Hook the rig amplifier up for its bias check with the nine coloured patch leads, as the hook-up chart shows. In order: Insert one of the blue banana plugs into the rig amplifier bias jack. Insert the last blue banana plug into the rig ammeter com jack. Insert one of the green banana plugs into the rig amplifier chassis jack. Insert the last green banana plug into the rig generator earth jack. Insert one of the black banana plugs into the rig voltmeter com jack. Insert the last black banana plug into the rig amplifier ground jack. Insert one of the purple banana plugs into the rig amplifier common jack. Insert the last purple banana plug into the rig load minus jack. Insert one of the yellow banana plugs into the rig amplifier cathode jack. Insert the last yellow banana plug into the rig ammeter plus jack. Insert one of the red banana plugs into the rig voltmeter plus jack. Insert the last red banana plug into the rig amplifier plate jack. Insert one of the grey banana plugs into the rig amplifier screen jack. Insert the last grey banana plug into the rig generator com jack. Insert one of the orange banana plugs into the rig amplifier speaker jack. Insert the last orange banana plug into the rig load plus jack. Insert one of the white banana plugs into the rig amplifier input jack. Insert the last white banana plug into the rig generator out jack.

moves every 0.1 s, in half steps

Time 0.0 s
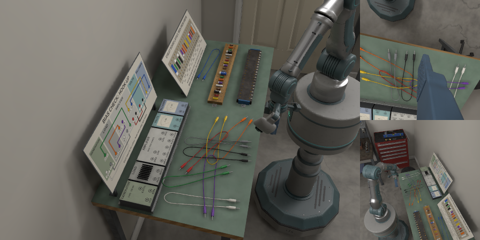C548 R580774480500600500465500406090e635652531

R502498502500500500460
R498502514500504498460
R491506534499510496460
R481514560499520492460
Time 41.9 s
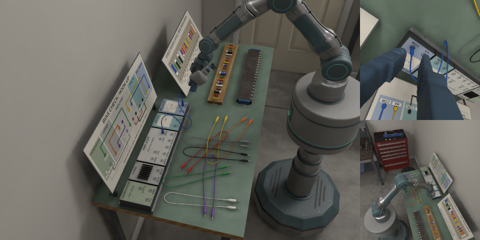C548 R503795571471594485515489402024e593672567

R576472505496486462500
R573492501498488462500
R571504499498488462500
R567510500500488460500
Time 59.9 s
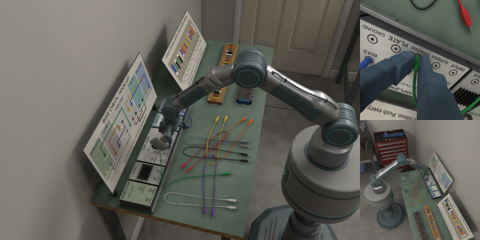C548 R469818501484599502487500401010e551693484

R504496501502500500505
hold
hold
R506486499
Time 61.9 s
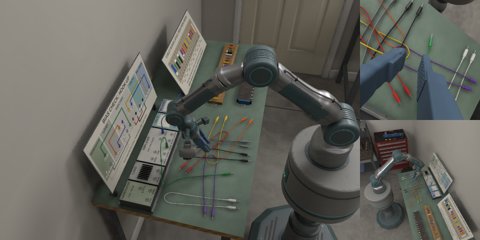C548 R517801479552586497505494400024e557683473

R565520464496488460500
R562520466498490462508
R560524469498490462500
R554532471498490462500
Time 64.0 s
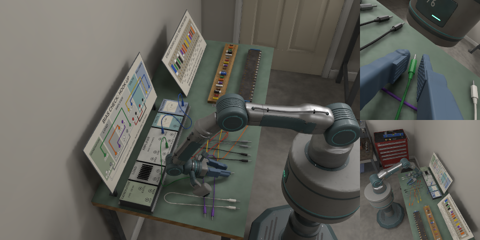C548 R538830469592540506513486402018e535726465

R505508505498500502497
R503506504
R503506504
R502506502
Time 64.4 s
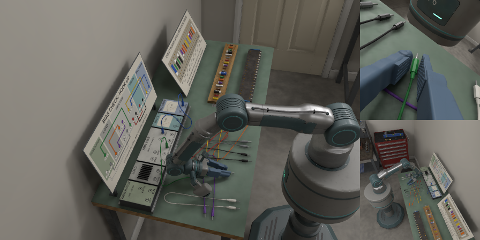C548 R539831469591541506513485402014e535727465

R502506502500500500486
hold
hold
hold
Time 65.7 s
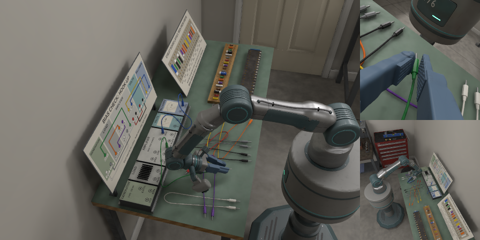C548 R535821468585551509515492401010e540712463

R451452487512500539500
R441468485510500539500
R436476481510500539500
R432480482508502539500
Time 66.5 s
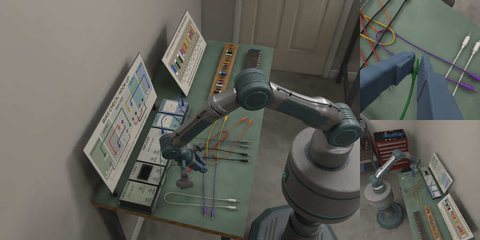C548 R509810461547587516511513401009e550692457

R424486479504506540500
R422486480502508540500
R420486480500508540500
R416486481498508543500
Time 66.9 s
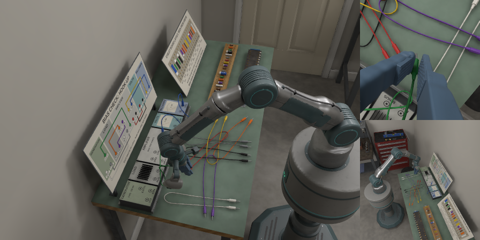C548 R492808457523596516501517401009e553688455

R416486481498510541500
R414486479496510541500
R412486479496510541500
R412486479494512539500
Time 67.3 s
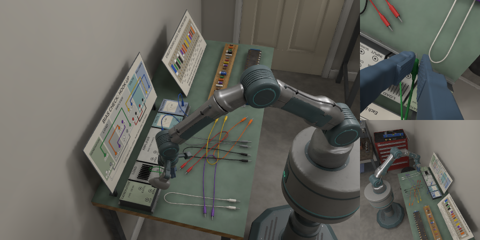C548 R474806452497599514490514401009e554687454

R412488479492512540500
R408490480490512540500
R408492480490512540500
R410506481487512536500
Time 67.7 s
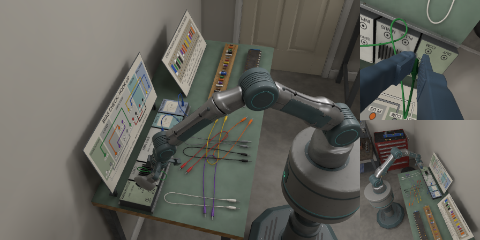C548 R455804448472596509479503402009e553689453

R417524484487510532500
R444542494491508522500
R476546502496504513500
R496530503
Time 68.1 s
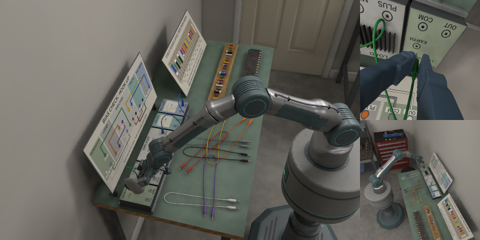C548 R443811446459591506473494404009e548697453

R503510504498500502500
hold
hold
hold
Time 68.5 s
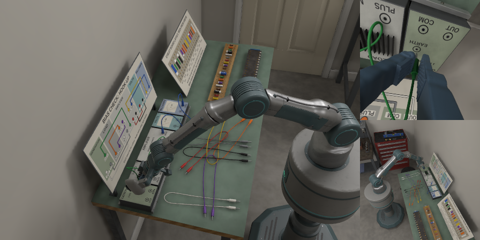C548 R443813446458590505473493404009e547697453

hold
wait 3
R502502502
R502508502
R502512502
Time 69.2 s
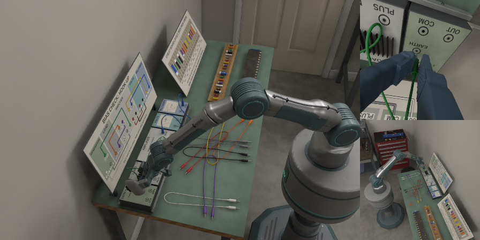C548 R443814446458591505473493404009e547698453

R502510502
R502512502
R504514501
R504518501
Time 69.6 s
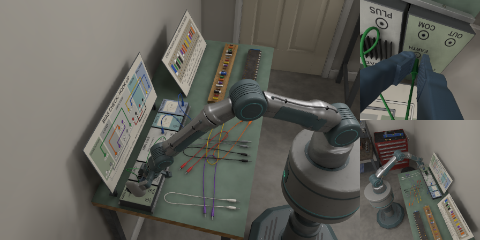C548 R443817446457590505473493404009e546700453

R502522500
R502526500
R500524500
R502524500500500500500
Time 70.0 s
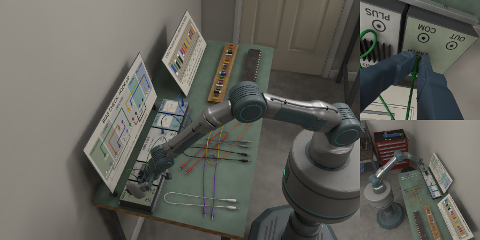C548 R442820446457590506473493404009e545702452

R502520502
R504504501
R506494501
hold
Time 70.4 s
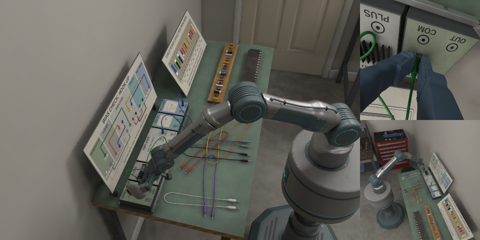C548 R443820446457590506473493404010e545702452

R506492501
hold
hold
hold
R504492499500500500510
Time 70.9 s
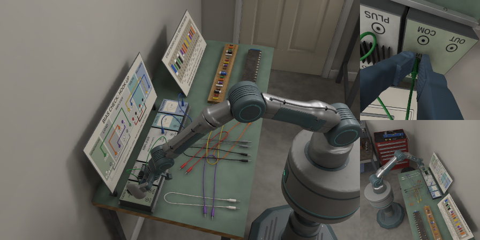C548 R443820446457590505473493404009e545702453

R504492499500500500506
hold
hold
hold
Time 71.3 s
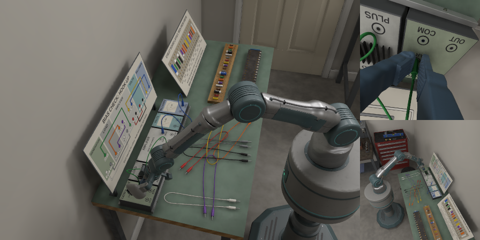C548 R443820446458590505473493404013e545702453

hold
hold
hold
R504488501
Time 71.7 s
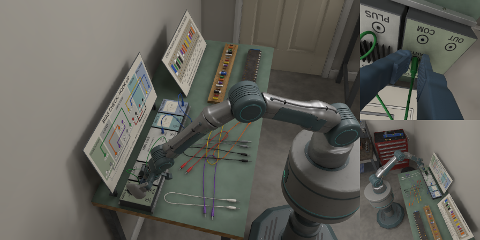C548 R443819446458590505473493404016e545701452

R510468500
R520440497
R532418495
R543404493503496495508
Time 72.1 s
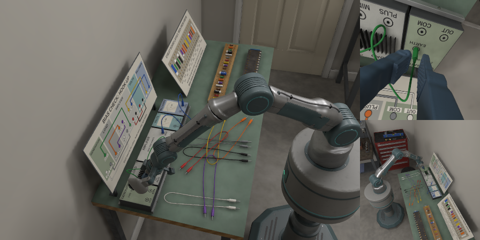C548 R447807445457590505473493404016e550693452

R556402497506492489500
R572418505509490482500
R592446520510490476500
R606476532509492468500
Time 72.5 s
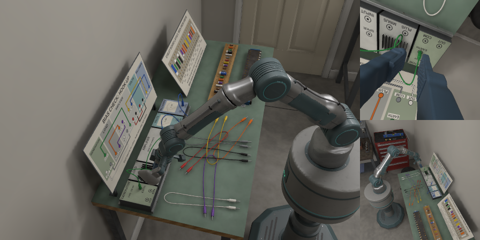C548 R460793446466594508479501402024e560679453

R612498542509494464500
R614512543508494460500
R614518545506494461500
R614516545504494459500
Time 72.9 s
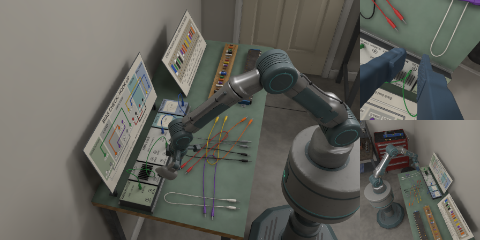C548 R481795454489599512485511402024e565674456

R612516545504494459500
R608516544502496459500
R606516542500498458500
R606516542498498458500
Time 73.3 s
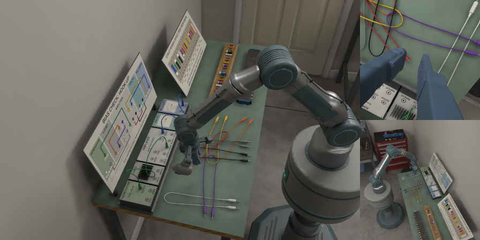C548 R505798464518597513493515401024e566673459

R602516543498498458500
R599516541496500458500
R595514540494502460500
R595514540490502461500
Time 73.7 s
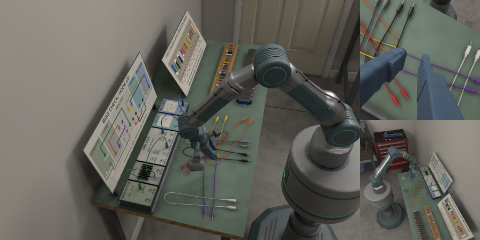C548 R524802472543590510497512401024e564675464

R593514538490504461500
R587512537488506461500
R584512536486506462500
R580514534486508464508
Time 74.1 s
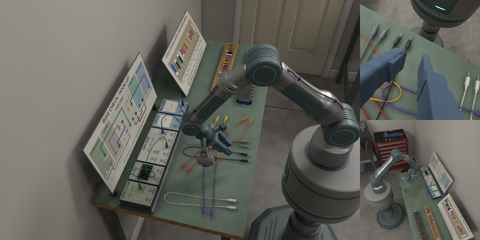C548 R541804479565576500495504400024e559680472

R578516533484510464500
R569524530485510466500
R563532527483510466500
R550548521483508466500
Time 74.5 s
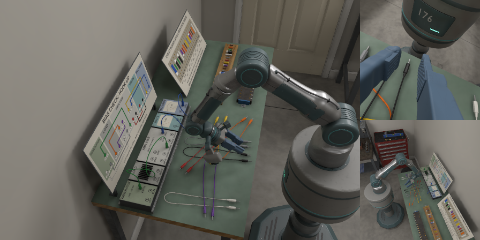C548 R553809484579560489489496401032e553690481

R534564513481506469500
R519570507482504474500
R510564502487502482500
R508542499493500491500
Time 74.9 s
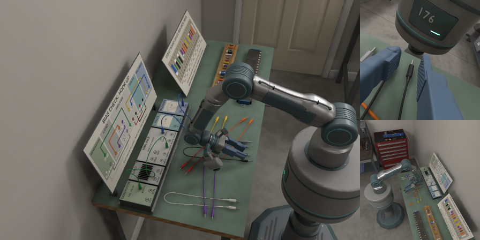C548 R558824486589541480484486402032e544711488

R506520497
hold
R502498500500500500500
hold
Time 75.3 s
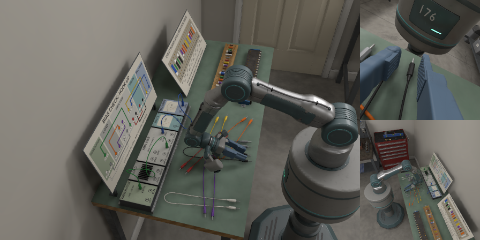C548 R558825486589540479484485402032e542714489

hold
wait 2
R506508499500500502484
R510516500500502502500
R512520498500502500500
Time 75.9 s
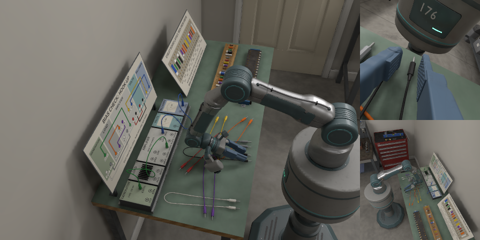C548 R559827486589541479484485402022e542715489

R508518499
R506514499
R504510501
R504508501
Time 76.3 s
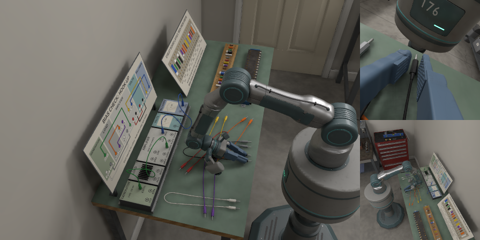C548 R560830486589540479483485403016e541718490

R504508501
hold
R502506500498500500485
hold
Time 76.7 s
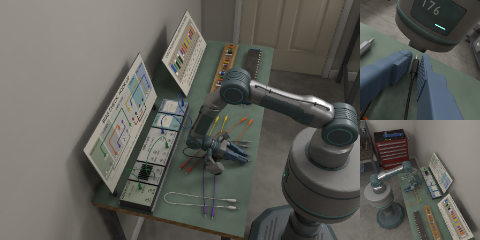C548 R560830486589540479483486402015e541718490

hold
R502506498
R501506496500500502500
hold
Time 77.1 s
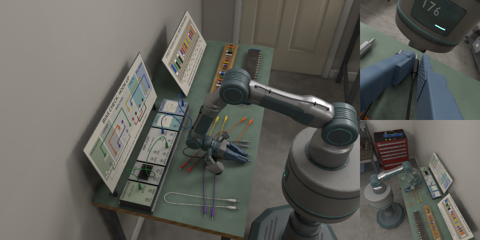C548 R560831487589539479483485403010e541719490

hold
hold
hold
hold
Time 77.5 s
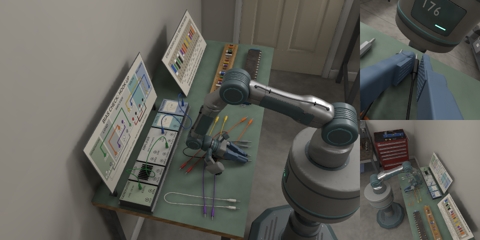C548 R560831487589539479483485402010e541719490

hold
R501482496
R501454496501502504500
R502418498503502508500
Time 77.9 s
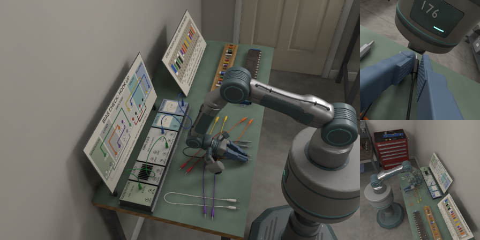C548 R560827486589541479483485403010e542715490

R500398502505504509500
R496388503506504513500
R491388505506504513500
R487388506507504517500
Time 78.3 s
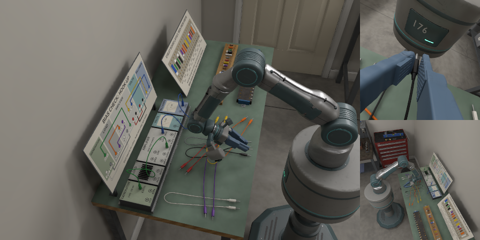C548 R559806487584550478482488402010e553693487

R485388506507504519500
R484388504508504523500
R484390504508504523500
R483390505510504525500
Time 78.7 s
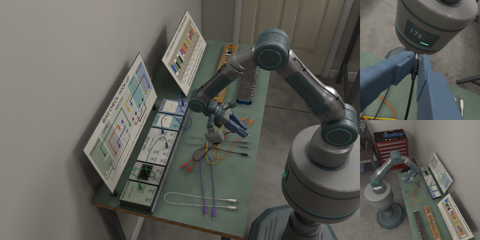C548 R555784488574564479481490402010e569672483

R483390507510504527500
R485390506510504529500
R485390506509504529500
R484390504509504531500
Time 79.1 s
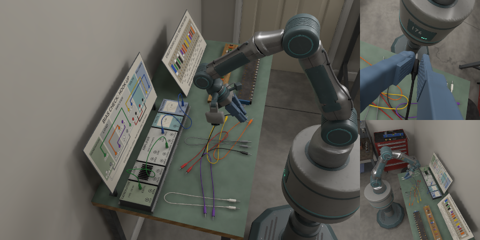C548 R552762489559579482480493402010e589658478

R484390504511504531500
R486388504511504533500
R486388504511504533500
R484388504509504533500
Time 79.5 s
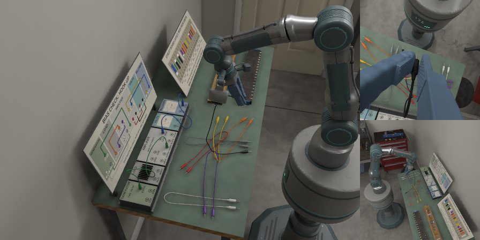C548 R548740490539591487478496402010e609650472

R484390504509504531500
R485388506509504531500
R487388506509504531500
R486386504509504533500
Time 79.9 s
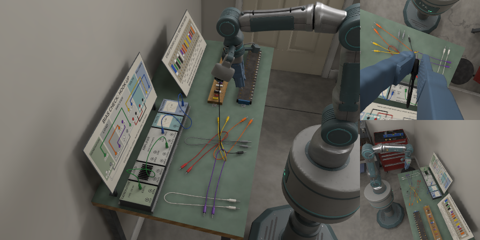C548 R545717491517598492476496403010e624647468

R486386504509504531500
R484386504509504531500
R484388504509504531500
R484388504509504531500
